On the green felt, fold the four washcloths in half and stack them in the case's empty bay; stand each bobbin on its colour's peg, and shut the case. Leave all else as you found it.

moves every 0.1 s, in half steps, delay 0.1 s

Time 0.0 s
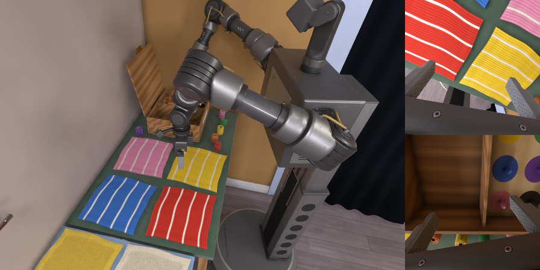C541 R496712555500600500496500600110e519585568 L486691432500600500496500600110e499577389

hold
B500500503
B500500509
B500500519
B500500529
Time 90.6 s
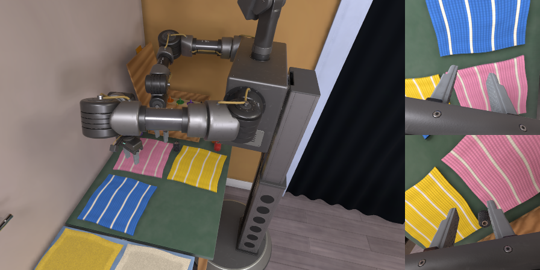C541 R459706473500600500420500560044e466613528 L432706437500600500420500560045e436607384

Le500494502
L500498500
R500498498500502500500
hold
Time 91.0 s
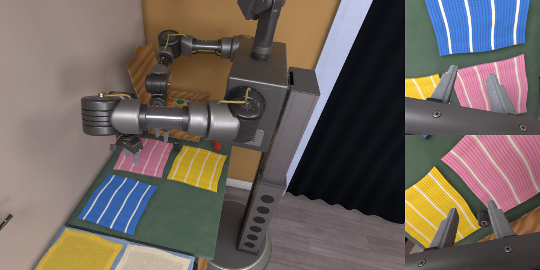C541 R459706474500600500420500560044e466613528 L432706438500600500420500560045e436607385

hold
hold
R481502534500488500500 L498502524500488500500
R463506565500476502500 L495504544500476500500
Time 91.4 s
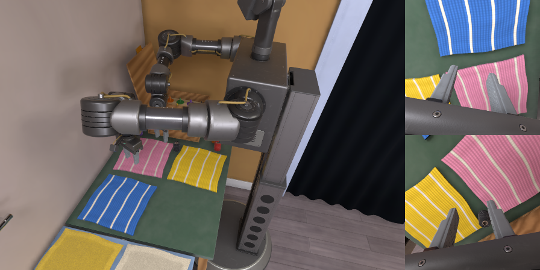C541 R459706473500600500420500560044e466613528 L432706438500600500420500560045e436607385

R452510585500470502500 L491510560500470500500
R453516583500470502500 L491514560500470500500
R457520574500474500500 L495522554500472500500
R460524562500476500500 L497524547500476500500
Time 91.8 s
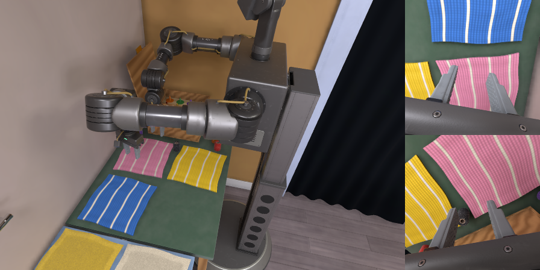C541 R450708489500600500410500544044e468612541 L431708448500600500410500544045e436611396

R464528553500478500500 L496528540500478500500
R465530549500480500500 L495530538500480500500
R471532544500482500500 L496532534500482502500
R474534537500484500500 L497534528500486502500
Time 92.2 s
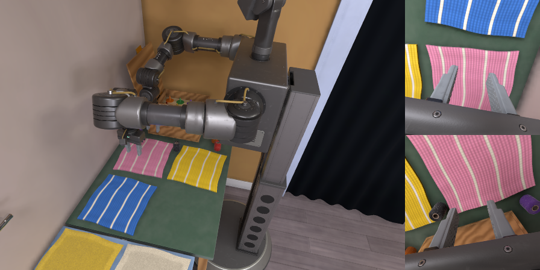C541 R443713499500600500405500530044e470615546 L430713456501600500405501530045e436616404

R479538528500486500500e499516498 L499538522500488500500
R481542520500490500500 L498544516500488500500
R482550516500490500500 L499552514502490500500
R484560515500492502500 L498560510502492500500
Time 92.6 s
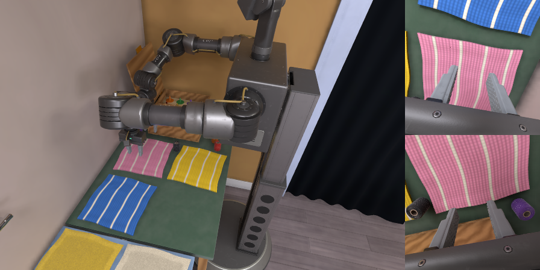C541 R439721504501600500402501522044e470619545 L429721460500600499402501522045e438623409

R489566512500494502500 L498564510500494500500
R491566510501496502500 L499564506500494502500
R495544505 L501544504
R498518500500498500500
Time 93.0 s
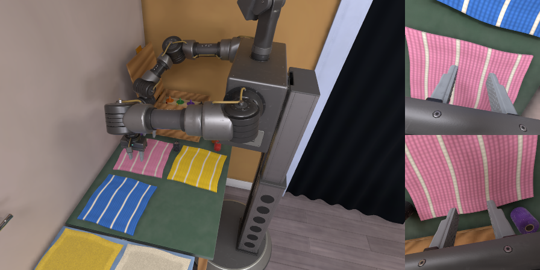C541 R437734507500600500402500518044e470628543 L429733462500600500402500517045e440631412

hold
R502498499
hold
R501508502 L500508500
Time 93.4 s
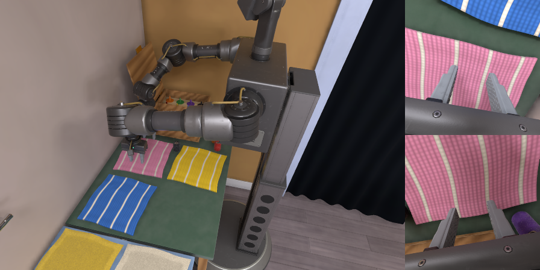C541 R437734506500600500401500517044e470628543 L429734462500600500402500517045e440631412

R502522500500502500500 L498522500500502500500
R502534499 L500534500
R502536499500502500500 L500536500
R502534499500502500500 L500532500500502500500
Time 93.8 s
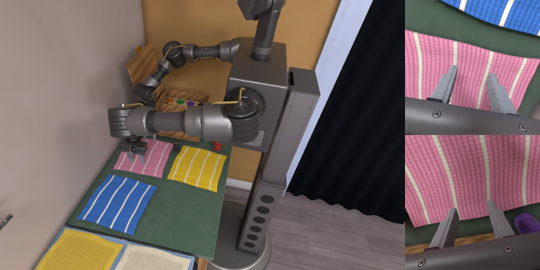C541 R437739506500600500402500518044e471632541 L429739462500600500402500518045e441635414

R502526500 L500528500
R502522499 L500522500
R500516500 L500518500
R500514498 L500514500
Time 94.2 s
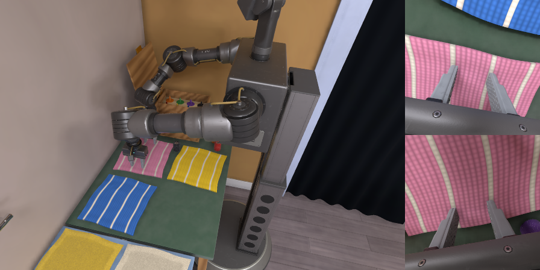C541 R438744506500600500402500519044e471636540 L429744462500600500402500519045e442638415

R500512500 L500512500
R502510500 L500508500
R500508500 L500506500
L500504500
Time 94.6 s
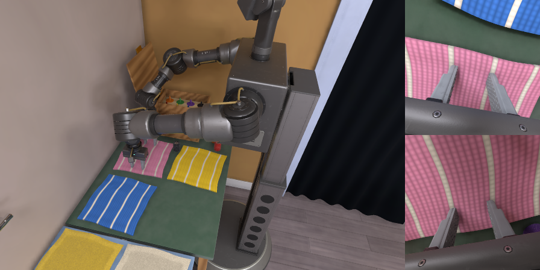C541 R437746506500600500402500519044e471637539 L429746462500600500402500519045e443639416

hold
L500504500
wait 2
R500504500500500500494 L500504500500500498493
hold
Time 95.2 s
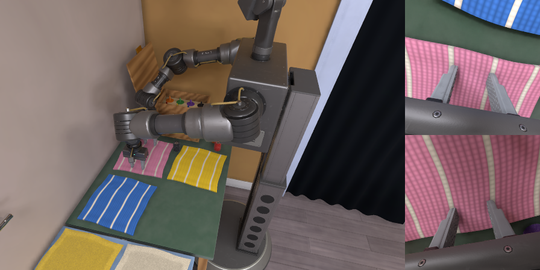C541 R437746506500600500402500519044e471637539 L429746462500600500402500519045e443640416

hold
L500504500500500500500
R500504502500500500494 L500504500500500500495
hold
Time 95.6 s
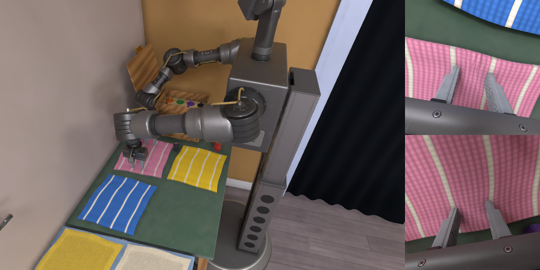C541 R437746506500600500402500519034e471637539 L429746462500600500402500519035e443640416

hold
hold
R501504502500500500495 L500504498500500500493
hold
hold
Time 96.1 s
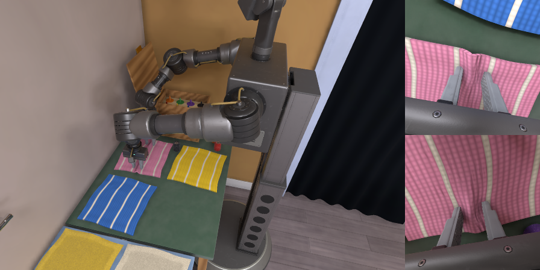C541 R437746506500600500402500519030e472637539 L429746462500600500402500519029e443640415

hold
R500504502500500498494 L500504500498500500495
hold
hold
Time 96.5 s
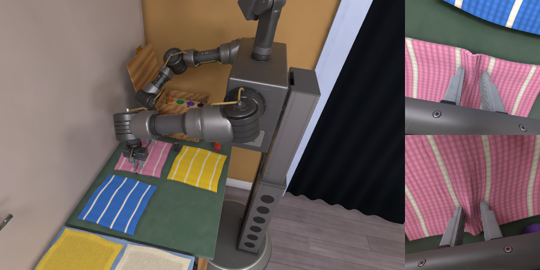C541 R437746506500600500402500519024e471637539 L429746462500600500402500519025e443640416

hold
R500504500500500500494 L500504500500500500494
hold
hold
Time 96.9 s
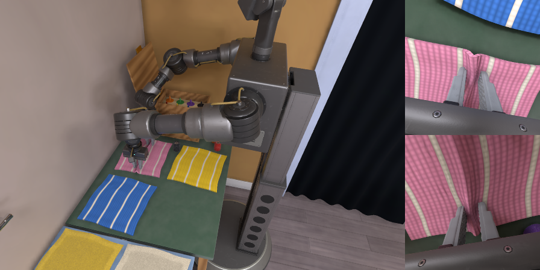C541 R437746506500600500402500519019e471637539 L429746462500600499402500519019e443640416

hold
R502504500500500500495 L498504500500500498494
hold
hold
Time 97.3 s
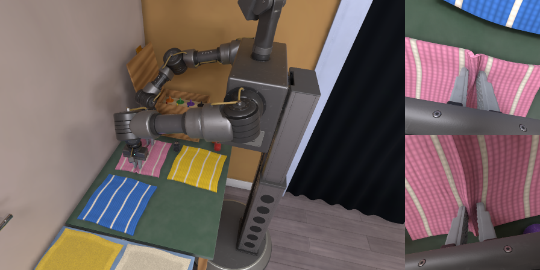C541 R437746506500600500402500519015e472637539 L429746462500600500402500519014e443640416

hold
R500504502500500498493 L500504498500500500493
R500504502500500498493e500496494 L500504498500500500493
hold
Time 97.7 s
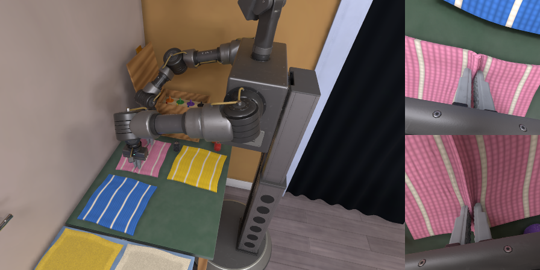C541 R438746506500600500402500519007e472637539 L429746462500600500402500519006e443640416

L500504498500500500500
hold
hold
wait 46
R500496502 L500496498
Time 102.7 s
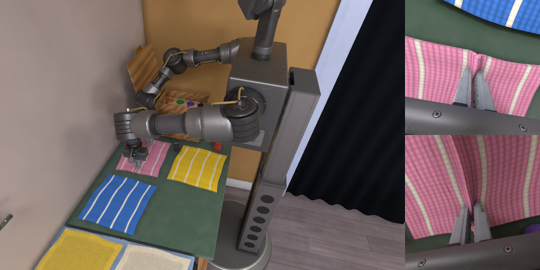C541 R438746506500600500402500519007e471636538 L429746462500600500402500519006e443639416

R500486502 L500486498
R500474502 L498474500
R500466500 L498466500
R500462500 L500462500
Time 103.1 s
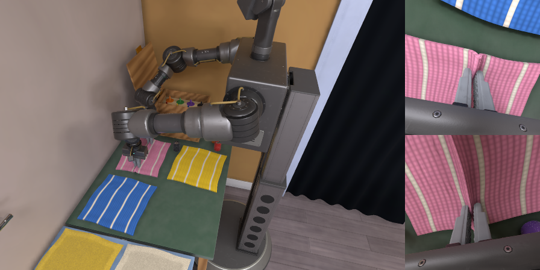C541 R437742506500600500402500519006e471633540 L429742462500600500402500519006e442637415

R502460500 L502460499
R502456500 L500456500
R500452500 L500452500
R500448498 L500446498
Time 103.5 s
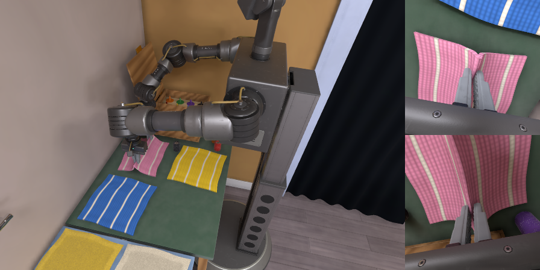C541 R438734506500600500402500519006e470627543 L429734462500600500402500519006e440631413

R500444498e497454512 L502444499
R502440499 L500440498
R502440499500502500500 L500442498
R502442499 L501444496500502500500
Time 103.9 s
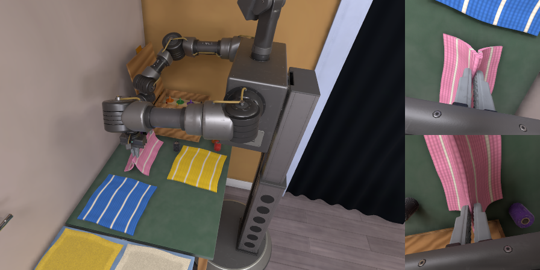C541 R438723506500600500402500519006e470619546 L429723462500600500402500519006e438623410

R502446499500502500495 L500446498
R506450493500502500500 L500450494500504500500
R509454488500506500500 L499452489498506500500
R516456477500512500500 L499454481498512500500
